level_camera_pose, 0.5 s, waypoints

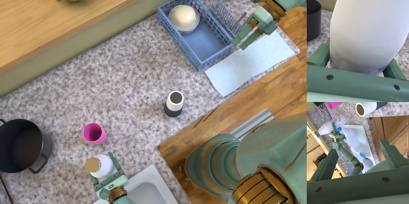R 291 717 419, -60 64 -48, 60 76 25, 79. L -197 913 39, -52 24 82, 85 -1 53, 79. Camera 1110, 0 96 29, 100 0 0
R573679355440564452560576525079 L451728260448524582585499553079

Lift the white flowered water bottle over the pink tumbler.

R571679353441564452580550468079 L468726276468527591595506531069
